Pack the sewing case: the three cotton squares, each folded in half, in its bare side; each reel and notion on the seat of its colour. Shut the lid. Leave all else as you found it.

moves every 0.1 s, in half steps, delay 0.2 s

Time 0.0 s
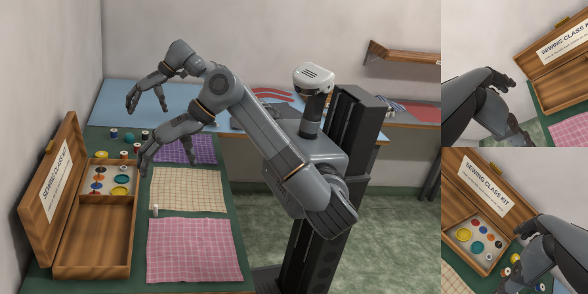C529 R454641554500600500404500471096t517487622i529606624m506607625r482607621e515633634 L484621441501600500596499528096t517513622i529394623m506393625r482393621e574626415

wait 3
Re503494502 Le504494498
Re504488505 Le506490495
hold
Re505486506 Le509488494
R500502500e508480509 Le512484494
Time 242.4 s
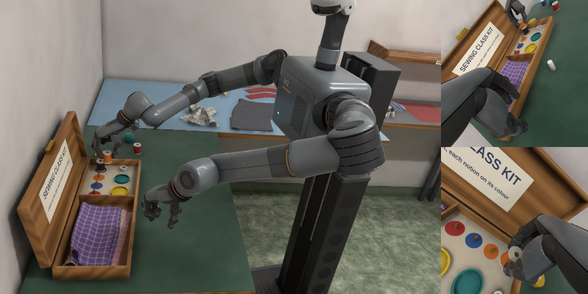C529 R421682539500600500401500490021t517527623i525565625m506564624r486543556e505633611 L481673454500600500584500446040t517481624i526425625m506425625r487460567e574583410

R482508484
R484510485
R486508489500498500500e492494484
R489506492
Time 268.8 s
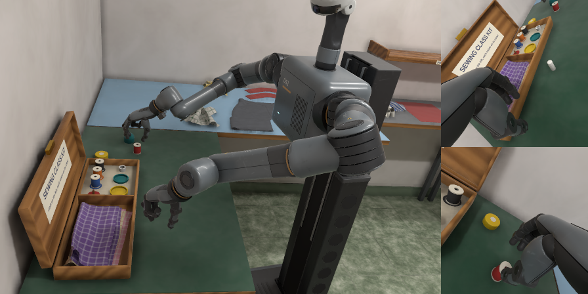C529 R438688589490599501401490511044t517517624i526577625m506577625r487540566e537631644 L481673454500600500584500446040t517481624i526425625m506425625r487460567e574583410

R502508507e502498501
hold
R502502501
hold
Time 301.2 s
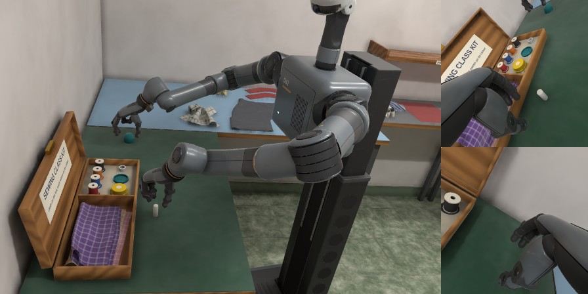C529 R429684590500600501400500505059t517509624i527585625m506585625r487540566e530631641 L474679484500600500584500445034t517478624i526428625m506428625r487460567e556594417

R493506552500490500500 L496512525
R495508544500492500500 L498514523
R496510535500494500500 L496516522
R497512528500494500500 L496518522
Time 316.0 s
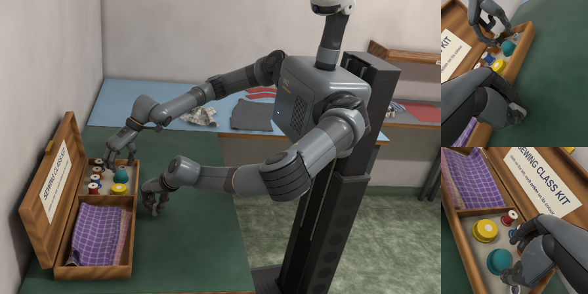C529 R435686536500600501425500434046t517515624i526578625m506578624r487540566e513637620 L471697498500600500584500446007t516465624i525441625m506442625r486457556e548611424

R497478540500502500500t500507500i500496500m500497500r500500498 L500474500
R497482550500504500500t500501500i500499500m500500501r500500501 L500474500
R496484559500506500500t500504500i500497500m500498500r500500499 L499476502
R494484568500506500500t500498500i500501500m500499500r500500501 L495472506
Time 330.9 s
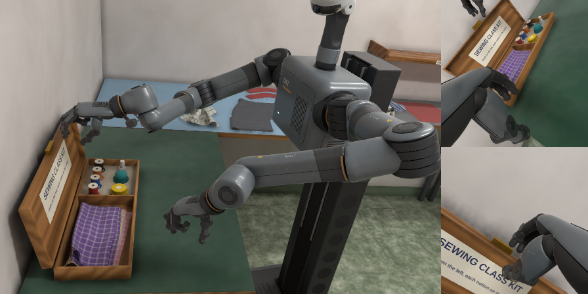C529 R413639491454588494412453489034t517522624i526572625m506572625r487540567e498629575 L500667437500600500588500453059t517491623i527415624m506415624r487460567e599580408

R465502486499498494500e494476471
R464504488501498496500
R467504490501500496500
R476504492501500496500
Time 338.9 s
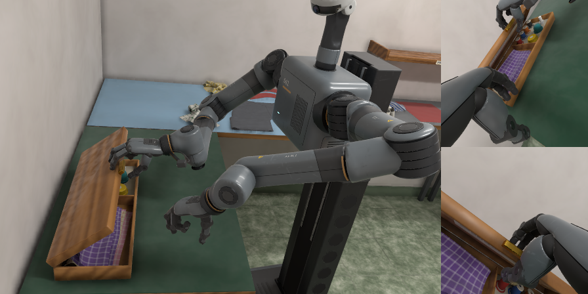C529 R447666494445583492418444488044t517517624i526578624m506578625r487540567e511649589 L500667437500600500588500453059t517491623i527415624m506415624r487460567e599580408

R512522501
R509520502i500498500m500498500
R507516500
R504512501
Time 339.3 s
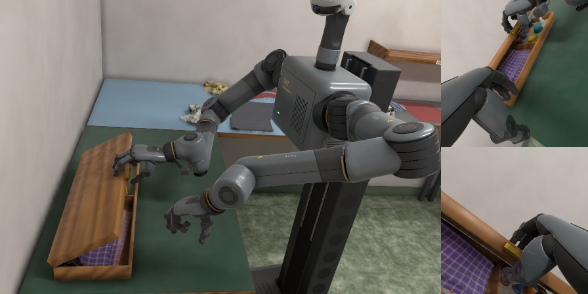C529 R449670494444583492418444488043t517517624i526577625m506577625r487540567e513651590 L500667437500600500588500453059t517491623i527415624m506415624r487460567e599580408

R504508501
hold
R500502500
Rm500500499
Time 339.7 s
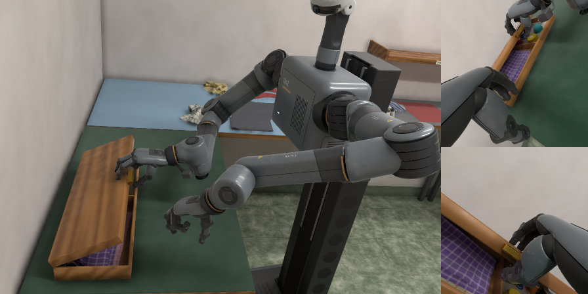C529 R450673494444583492418444488042t517517624i526576625m506576625r487540567e513652590 L500667437500600500588500453059t517491623i527415624m506415624r487460567e599580408

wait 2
R502502501
R504504501499500502500m500501501e496496502
R507508500
R507512500
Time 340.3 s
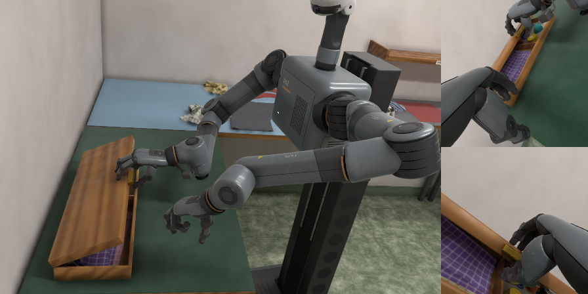C529 R450673494444583492418444488042t517517624i526576625m506576624r487540567e513652590 L500667437500600500588500453059t517491623i527415624m506415624r487460567e599580408

R509518502502500501500
R509518502m500499500
R507518500
R507518500
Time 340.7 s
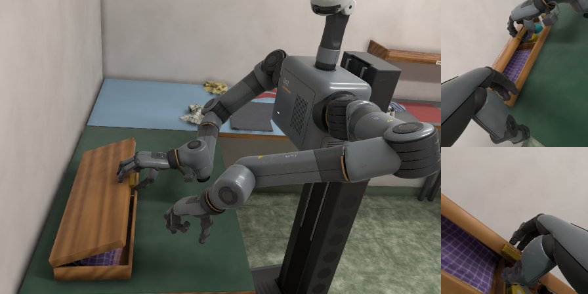C529 R452676494443582492419443488043t517517624i526577625m506577625r487540567e514652591 L500667437500600500588500453059t517491623i527415624m506415624r487460567e599580408

R507518500
R504518501t500497500i500502500m500502500
R502518501m500503500
R500516500
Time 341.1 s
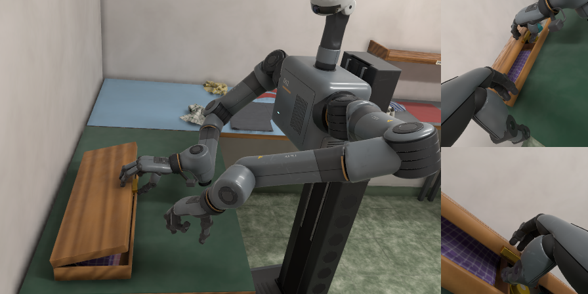C529 R454680494443582492419442488043t517517624i526577625m506576625r487540567e515654591 L500667437500600500588500453059t517491623i527415624m506415624r487460567e599580408

R500516500499500502500t500499500
R500516500
R500516500
R500514500
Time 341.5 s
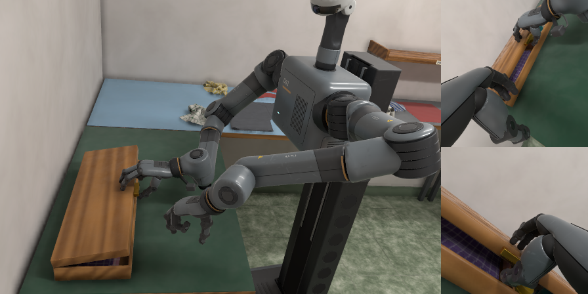C529 R454684494443581492419442488048t517515624i526579625m506579625r487540567e516654590 L500667437500600500588500453059t517491623i527415624m506415624r487460567e599580408

R500514500
R499512502
R499508502m500499500
R500506500
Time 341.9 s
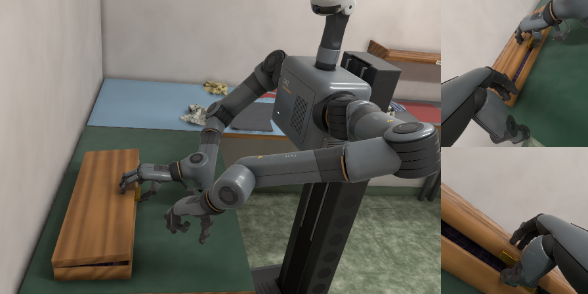C529 R454687494442581492419442488048t517515624i526579625m506579625r487540567e517655590 L500667437500600500588500453059t517491623i527415624m506415624r487460567e599580408

hold
hold
hold
R500502500t500499500i500502500m500502500
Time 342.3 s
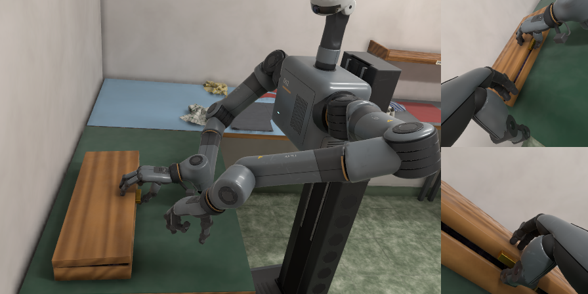C529 R454688494442581492419442488048t517515624i526579625m506579625r487540567e517655590 L500667437500600500588500453059t517491623i527415624m506415624r487460567e599580408

R500506500
R500508500m500502499
R500508500501500498500t500499500
R500508500
R500510500
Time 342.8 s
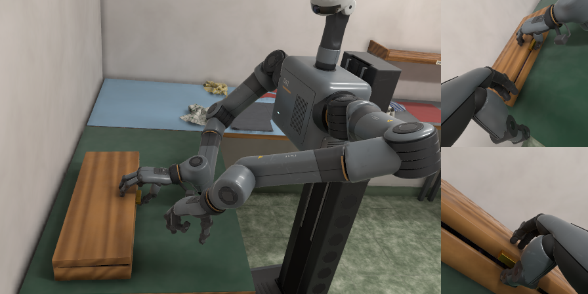C529 R454689494443582492419442488050t517514624i527580625m506581624r487540567e517655590 L500667437500600500588500453059t517491623i527415624m506415624r487460567e599580408

R502510501m500499501e497496500
R500508500
R499510502
R499514502500500497500i500499500
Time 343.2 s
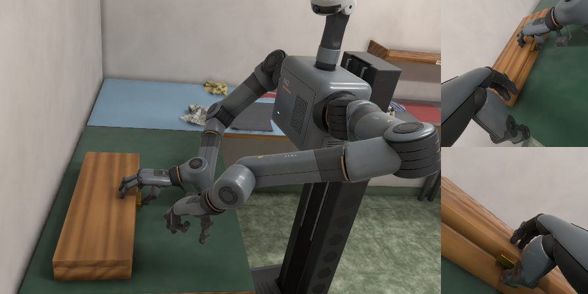C529 R454690494443582492419442488051t516513624i527581625m506581624r487540567e517655589 L500667437500600500588500453059t517491623i527415624m506415624r487460567e599580408

R498500499500500500500
R497500500501500498500m500497500
Rm500497500
Rm500497500
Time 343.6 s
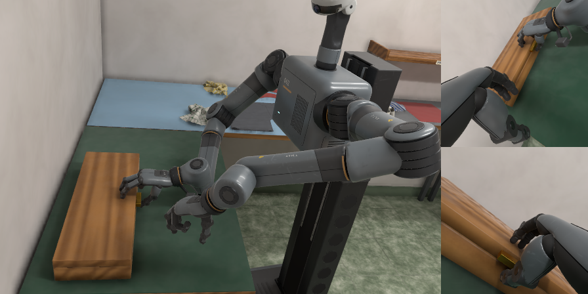C529 R454690494442581492420442488051t516513624i527580625m506581625r487540567e517655589 L500667437500600500588500453059t517491623i527415624m506415624r487460567e599580408

hold
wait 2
R497506500500500497500
R499510502
R499512502m500497500
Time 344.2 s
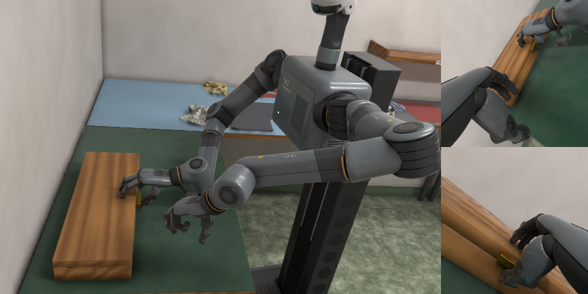C529 R454690494443581492419442488051t516513624i527580625m506581625r487540567e517655589 L500667437500600500588500453059t517491623i527415624m506415624r487460567e599580408

R497514500
R497514500
R497516500m500495500
hold
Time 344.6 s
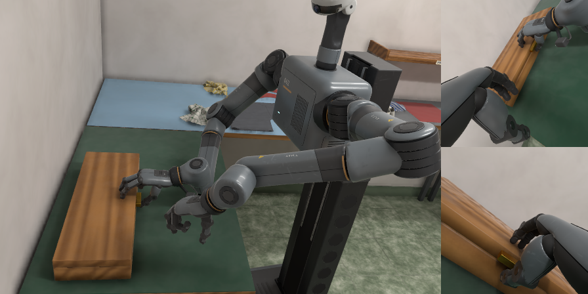C529 R454691494442581492420442488051t516513624i527580625m506582624r487540567e518655589 L500667437500600500588500453059t517491623i527415624m506415624r487460567e599580408

Rm500494500
R496516502
Rm500493500
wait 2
R499516502t500497500i500502500m500495500
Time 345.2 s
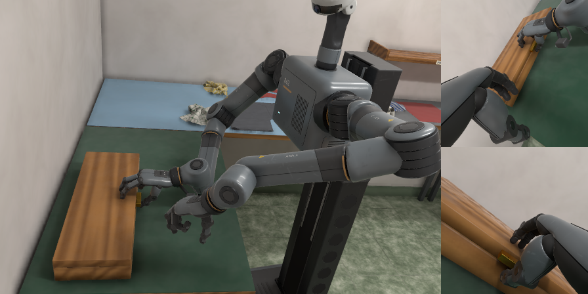C529 R454691494442581492420441488051t516513624i527581625m506582624r487540567e518655589 L500667437500600500588500453059t517491623i527415624m506415624r487460567e599580408

R502514501i500503500
R503510502m500495500
R506506502t500497500i500504500m500496500
R510502503t500494500i501507500m500499500
R518498503501500496500i500505500m500499500
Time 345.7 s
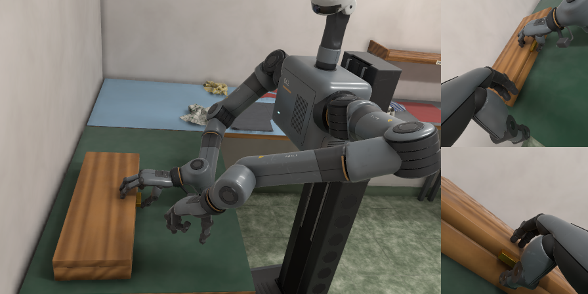C529 R455691494442581492420442488058t516510624i527584625m506585625r487540567e518656590 L500667437500600500588500453059t517491623i527415624m506415624r487460567e599580408

R522494504501500496500i500502500m500499500
R522490504501500496500i500499500m500500499
R522488504499500494500m500502499
R524488505499500494500t500498500i500502500m500505500
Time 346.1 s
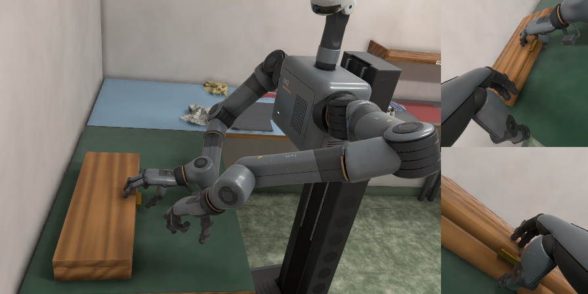C529 R459690495445583492418444488065t516505624i527589625m506585625r487540567e519657591 L500667437500600500588500453059t517491623i527415624m506415624r487460567e599580408

R522484511501500496500t500492500i501507500m500511500
R521478516502500494500t501491500i501509500m500511500
R519474524502500491500e499494524
R516472532502500491500
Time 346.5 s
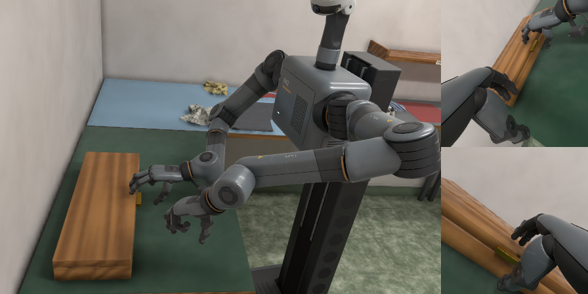C529 R464686497448585492416448487079t516499624i528594625m506595625r487540567e521657594 L500667437500600500588500453059t517491623i527415624m506415624r487460567e599580408

R511468538502500491500
R510468543501500488500
R509470544501500488500
R508472543502500491500t500497500i500503500m500503500
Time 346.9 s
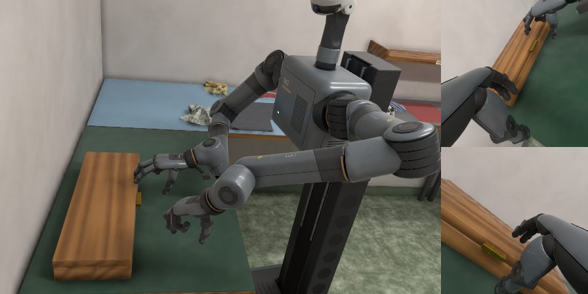C529 R467680505455589493412454487085t517496624i528597625m506598624r487540567e521656602 L500667437500600500588500453059t517491623i527415624m506415624r487460567e599580408

R504476545502500491500t500493499i500504500m500508500e500484540
R500478550503500490500i500504500m500507500
R496476559503500490500i500504499
R495478566501500488500
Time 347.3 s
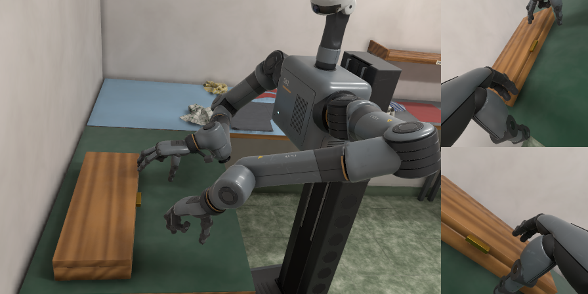C529 R468674515461592494409461486096t517490623i529602625m506604625r487540567e522653611 L500667437500600500588500453059t517491623i527415624m506415624r487460567e599580408

R494478571502500487500
R492478574502500487500i500501500e513464562
R491478576501500488500e516456565
R490480573503502490500e519456562
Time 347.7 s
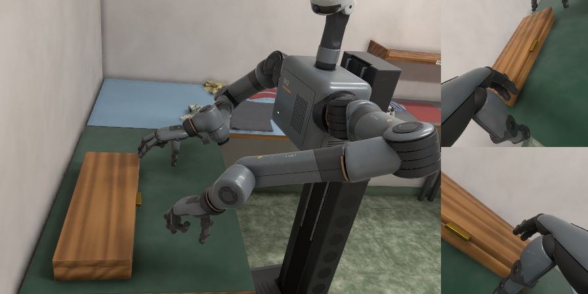C529 R467670531470595495406470485096t517489623i529604624m506605624r487540567e525647624 L500667437500600500588500453059t517491623i527415624m506415624r487460567e599580408

R490482570503502490500
R491484566502500491500
R492484557502500491500
R492488547502500494500
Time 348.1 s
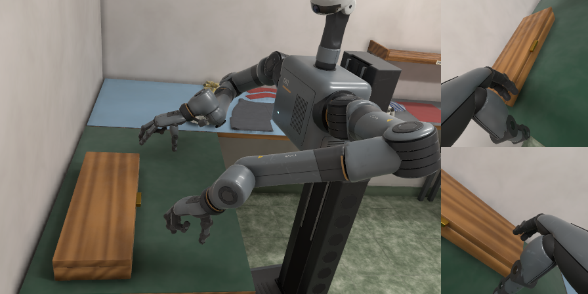C529 R465666546478597496404477485096t517489622i529604624m506605624r487540567e530637637 L500667437500600500588500453059t517491623i527415624m506415624r487460567e599580408

R493492532501500496500
R497496520
R498498509
hold
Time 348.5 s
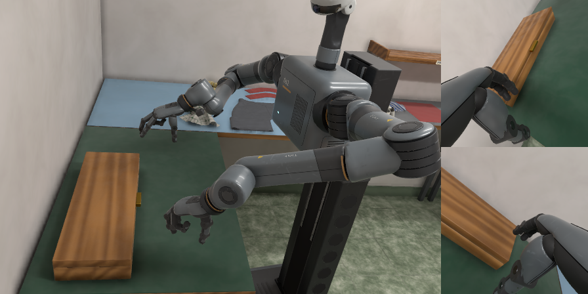C529 R464664554481598497403481485096t517489622i529604624m506605624r487540567e533631643 L500667437500600500588500453059t517491623i527415624m506415624r487460567e599580408

hold
hold
hold
hold
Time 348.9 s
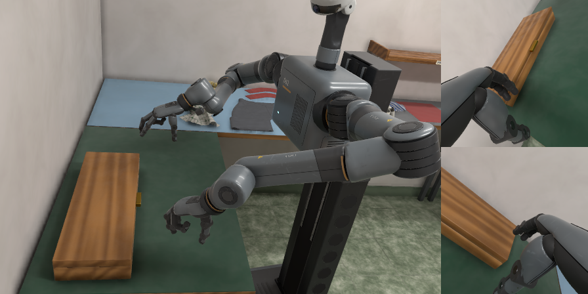C529 R464664554481598497403481485096t517489622i529604624m506605624r487540567e533631643 L500667437500600500588500453059t517491623i527415624m506415624r487460567e599580408

hold
hold
hold
hold
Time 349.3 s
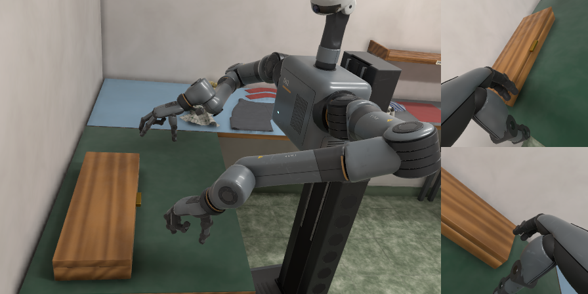C529 R464664554481598497403481485096t517489622i529604624m506605624r487540567e533631643 L500667437500600500588500453059t517491623i527415624m506415624r487460567e599580408

hold
hold
hold
hold
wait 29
done
